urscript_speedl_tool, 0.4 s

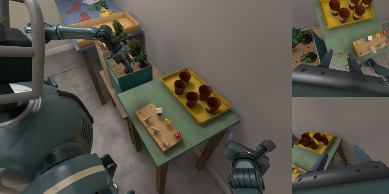R 326 567 266, 46 50 74, 84 2 -54, 82. L -102 544 695, 48 88 -1, -2 0 -100, 47. Base. Camera 770, -4 75 66, 100 5 0

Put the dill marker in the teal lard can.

speedl(in_tool([0.000, 0.000, 0.000, 0.00, 0.00, 0.00]), a=5) # right
rq_move(66) # right
speedl(in_tool([-0.037, -0.235, -0.036, 0.16, -0.01, -0.33]), a=5) # left
rq_move(165) # left
set_base([0.000, 0.000, 0.000])
